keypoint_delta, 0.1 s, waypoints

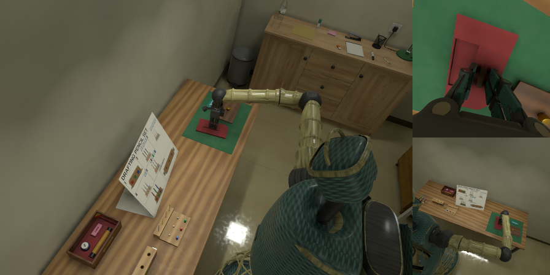R 210 1287 1257, 1 100 0, 24 0 97, 29. Base. Camera 1315, 10 74 66, 99 -13 0

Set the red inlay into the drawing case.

R500500499507501530493500474 B500500500
